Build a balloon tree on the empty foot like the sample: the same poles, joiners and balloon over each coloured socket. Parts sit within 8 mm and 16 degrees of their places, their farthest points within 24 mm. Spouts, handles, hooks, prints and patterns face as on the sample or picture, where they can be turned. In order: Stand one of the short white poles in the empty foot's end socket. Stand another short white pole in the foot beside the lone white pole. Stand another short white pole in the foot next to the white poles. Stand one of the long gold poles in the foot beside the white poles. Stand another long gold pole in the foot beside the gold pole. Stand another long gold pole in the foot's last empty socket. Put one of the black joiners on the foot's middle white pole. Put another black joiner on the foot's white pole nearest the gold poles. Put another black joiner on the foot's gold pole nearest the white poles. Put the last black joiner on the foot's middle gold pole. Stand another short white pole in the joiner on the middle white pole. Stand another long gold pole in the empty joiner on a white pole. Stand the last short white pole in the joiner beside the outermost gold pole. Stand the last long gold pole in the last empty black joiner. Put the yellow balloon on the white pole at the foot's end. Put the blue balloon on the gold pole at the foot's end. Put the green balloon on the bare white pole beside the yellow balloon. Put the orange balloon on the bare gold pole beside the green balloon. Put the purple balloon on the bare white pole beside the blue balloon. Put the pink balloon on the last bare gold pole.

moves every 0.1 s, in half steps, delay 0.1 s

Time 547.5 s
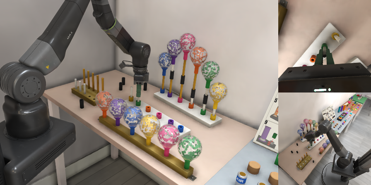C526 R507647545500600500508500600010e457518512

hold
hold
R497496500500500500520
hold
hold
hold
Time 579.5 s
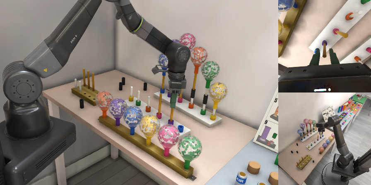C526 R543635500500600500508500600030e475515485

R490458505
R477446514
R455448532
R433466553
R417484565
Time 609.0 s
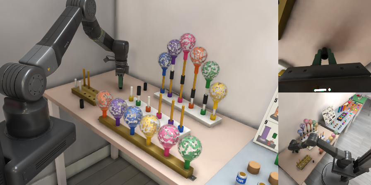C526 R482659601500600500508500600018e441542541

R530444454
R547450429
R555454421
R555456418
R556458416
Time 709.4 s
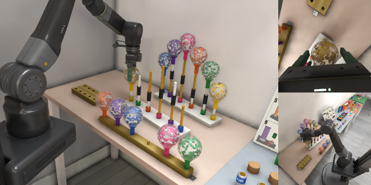C526 R498624557500600500517500599100e445508509

R507416450501506501503
R507438423500506500500
R505466405500506500504
R502492397
R500508395499504499500
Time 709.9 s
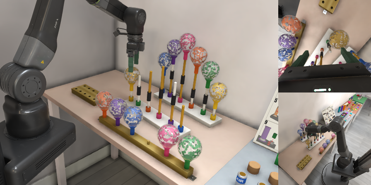C526 R500608538500600501522499598104e440497493

R499518394
R499522394500502500504
R497524395500502500500
R497526395
R497528398497502500500
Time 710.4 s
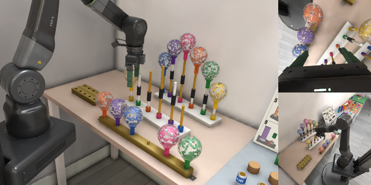C526 R499614509500600501524499597108e439492480

R497532398
R498540401500502500500
R499550408
R502566429
R503582452
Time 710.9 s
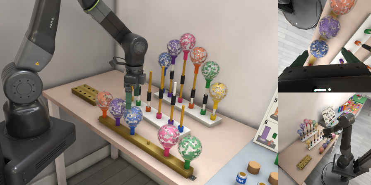C526 R500626482499600501525499597108e444492472

R500582476
R498572493
R499554499
R497536500
R497518500
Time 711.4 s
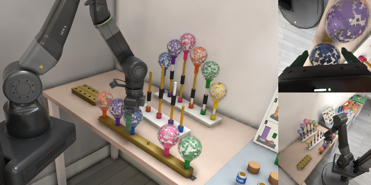C526 R500645478499600500525500597108e461502477

hold
hold
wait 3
R499498501
hold
hold
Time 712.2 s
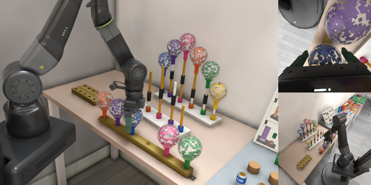C526 R500647478500600500525500597108e463503478

R497500500
hold
R497498500500500500497
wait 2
R497500500500500500497
hold
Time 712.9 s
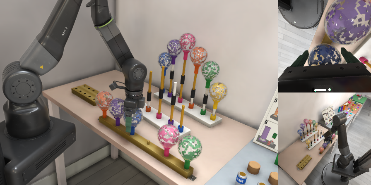C526 R500647478499600500525500597102e463503478

R499500499499500499497
hold
R499498501500500500497
hold
R497498500500500500497
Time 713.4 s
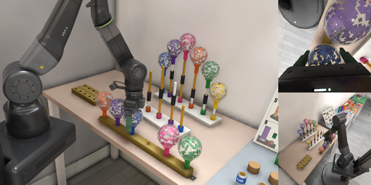C526 R500647478500600500525500597096e463503478

hold
R497500500500500500497
hold
R499498499501500499497
R499498499
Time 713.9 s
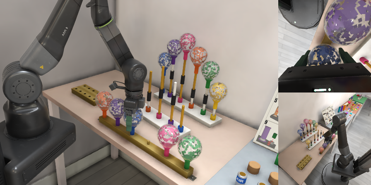C526 R500647478499600500525500597087e463504479

R499498499500500500497
hold
R497500500500500500497
R497500500
R497500500500500500497
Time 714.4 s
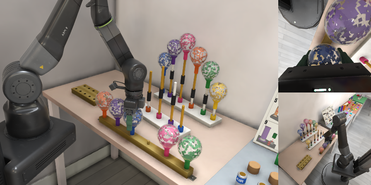C526 R500647478500600500525500597082e463503478

hold
R499500501500500500497
hold
R497500500500500500497
hold
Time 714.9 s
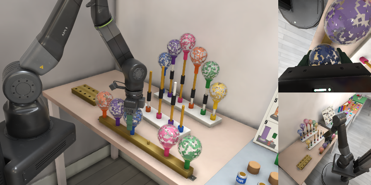C526 R500647478499600500525500597077e463503478

R499500499500500500497
hold
R499500499500500500497
hold
R497500500500500500497
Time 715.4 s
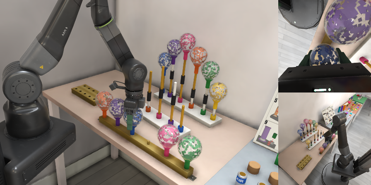C526 R500647478499600500525500597072e463503478

hold
hold
hold
hold
R497500500500500500497
hold
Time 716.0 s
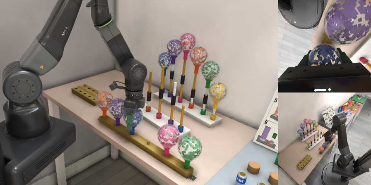C526 R500647478499600500525500597077e463503478

hold
R499500499500500500507
hold
R499500499500500500507
R497498500
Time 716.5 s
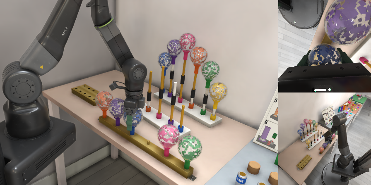C526 R500647478499600500525500597080e463503478

R497484500
R500466500499500499507
R508450500
R521440500500502500500
R550436499500506500500
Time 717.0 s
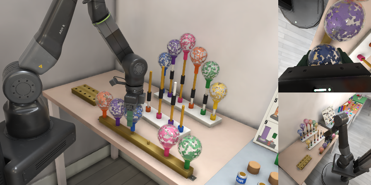C526 R501640478500600500525500597081e458500476

R576438499500508500500
R591442501500508500500
R592442502500508500500
R591442504500508500500
R592442505501508499500
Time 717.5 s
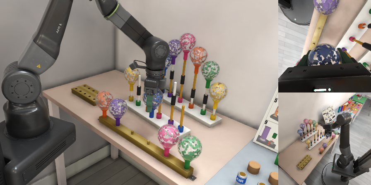C526 R521624478499600500532500595081e458498471

R591440512500506497500
R586442521499504499500
R575446533500500500500
R563454541500496500500
R542476535
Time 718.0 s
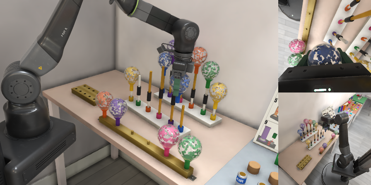C526 R546608483499600500536500593081e466504472

R520496523501498499500
R505502510
hold
hold
hold
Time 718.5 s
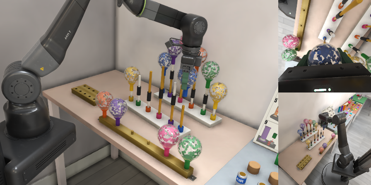C526 R552605489500600500534500594081e469507475

R499522499
R499544499
R497548500
R496538499
R496524499
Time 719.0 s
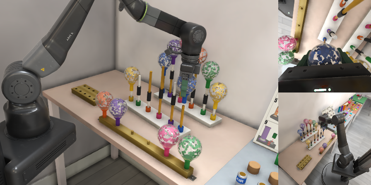C526 R552614489499600500534500594081e472509476

R497512500
R497506500
R499506499
R499510499
R499512499
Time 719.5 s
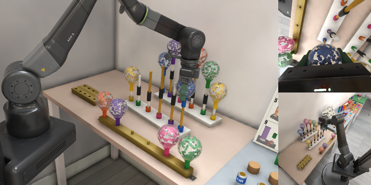C526 R552618489500600500534500594081e474511477

R497514500
R499514499
R499514499
R499512499
R499512501
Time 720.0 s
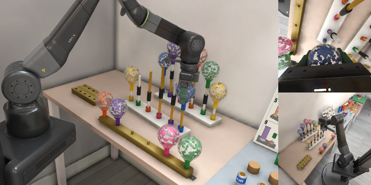C526 R552622488499600500534500594081e475512477

R497512500
hold
hold
R497506500
R497500500
hold
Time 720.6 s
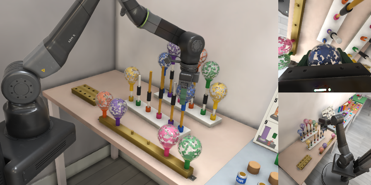C526 R552622489500600500534500594081e476513477

hold
R497502500
R497506500500500500520
hold
hold
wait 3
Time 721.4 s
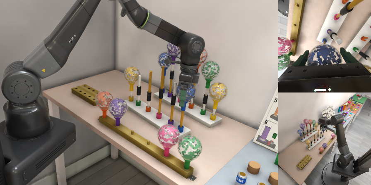C526 R552623489499600500534500594101e476513477

R499496499
R499482499
R497464500
R497440500
R501426496
R524430476500512500500
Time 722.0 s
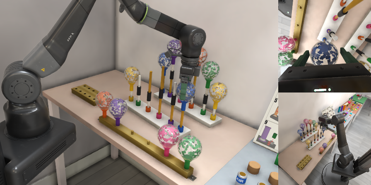C526 R552615489500600500534500594101e473510476

R544448454500522500503
R541476427500522500500
R525500409500518500505
R502518402500510500500
R485528403500502500503
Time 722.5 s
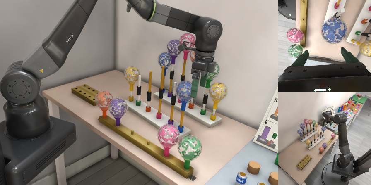C526 R561605474499600500548500588105e476511469

R474536407499498499500
R470540408499496499500
R467542411500494500500
R468546412500494500500
R469552415499494499500
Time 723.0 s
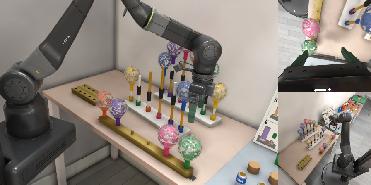C526 R554617445499600501546500589108e476509457

R470558422499494499500
R477572442500494500500
R485584463500494500500
R492580482
R496568496
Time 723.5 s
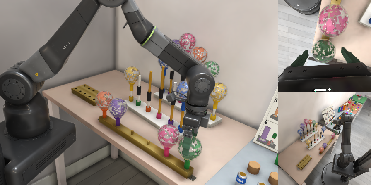C526 R549637429500600501541500591108e482514448

R499550501
R499534501
R497516500
R497504500
hold
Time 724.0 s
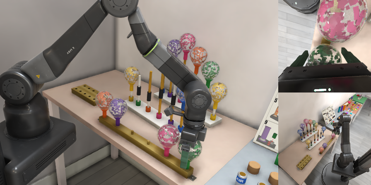C526 R548647429500600500541500591108e488521448

hold
R499498501500500500497
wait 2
R499498499500500500497
hold
R497500500500500500497
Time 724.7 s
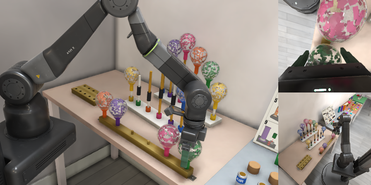C526 R549647429500600500541500591102e488521448

hold
R499498501500500500497
hold
R500498500500500500497
hold
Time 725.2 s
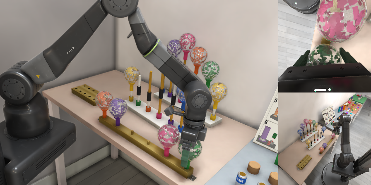C526 R549647429500600500541500591096e488521448

R497500500500500500497
hold
R497498500500500500497
hold
R500498500499500499497
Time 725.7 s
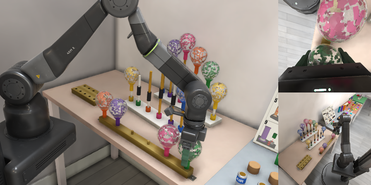C526 R549647429499600500541500591087e488521448

hold
R497498500500500500497
R497498500
R497498500500500500497
hold
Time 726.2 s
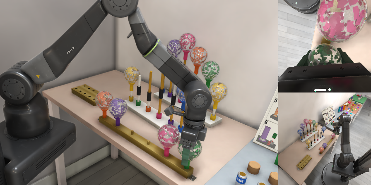C526 R549647429500600500541500591080e488521448

R499500501500500500497
hold
R499500501500500500497
hold
R499500501501500499497
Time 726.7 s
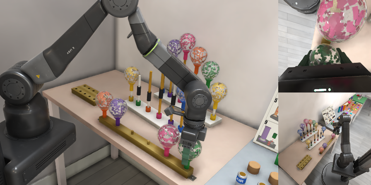C526 R549647429499600500541500591075e488521448

hold
R500498500500500500497
hold
R497500500
hold
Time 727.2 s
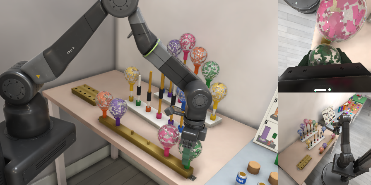C526 R549647429500600500541500591076e488521448

R497500500500500500497
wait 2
R497500500500500500507
hold
R497500500500500500507
hold
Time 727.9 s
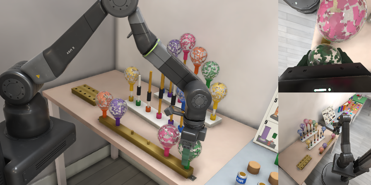C526 R549647429500600500541500591080e488521448

R499492501
R499476501
R500454503
R502438510
R506428529500500500507
R509424556500498500500
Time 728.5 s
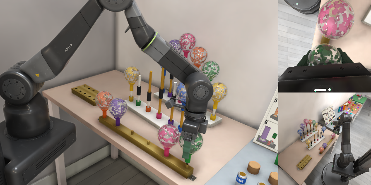C526 R549638430500600500541500591080e484516449

R505424575500496500500
R496426582500496500500
R476434583500496500500
R453446582501496501500
R438454578501496501500
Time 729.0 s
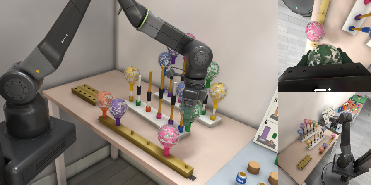C526 R548618449500600500539500592080e472506458

R431460577
R433466580
R438470584
R443472591500502500500
R449472596
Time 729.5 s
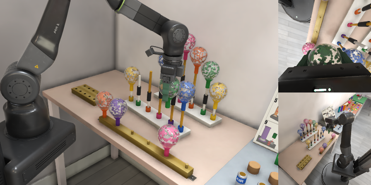C526 R533609470500600500537500593081e455496466

R453474597501504501500
R456476597501504501500
R457476599501504499500
R459476600501506499500
R463478601501506501500
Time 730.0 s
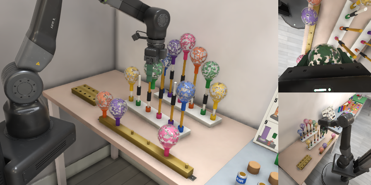C526 R519602496500600500540500592081e444493474

R467478602501506501500
R469480604501508501500
R473480605500508500500
R479484602500506500500
R484488596503506500500
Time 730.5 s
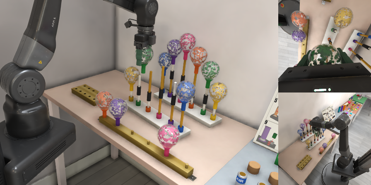C526 R510596528500600499547501589081e440494484

R488498576503504500500
R492510544
R497514519500502500500
R497506506
hold
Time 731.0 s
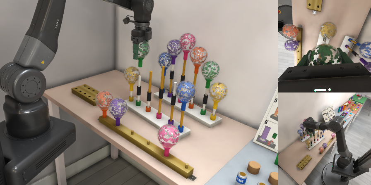C526 R507596545500600500550500587081e441498493

hold
hold
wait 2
R498498496
hold
hold
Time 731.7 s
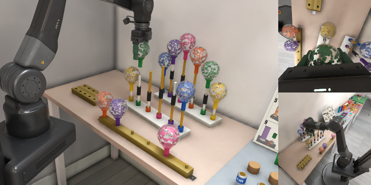C526 R507596545500600500550500587081e442498493

hold
R500522500
R500546500
R499548499
R499536499
R497524497
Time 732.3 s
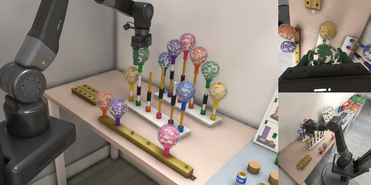C526 R507604545499600500550501587081e444500496

R499512499
R499506499
R499506499
R499510499
R496514499
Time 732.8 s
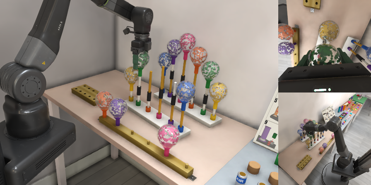C526 R507608545499600500550500587081e445501497

R496516499
R496516499
R497514497
R499510499
R497510500
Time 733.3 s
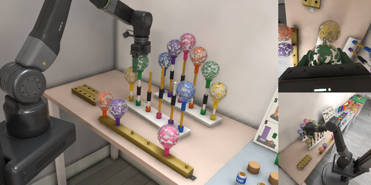C526 R507613545500600500550500587081e446502498

R497512500
hold
R499512499
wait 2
R499506499
R499500499
hold
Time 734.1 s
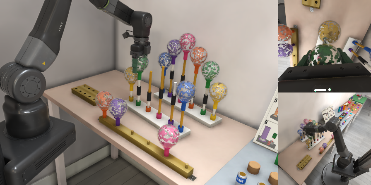C526 R507613545500600500550500587081e446503498

hold
R499502499
R499506499500500500520
hold
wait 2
R497496497
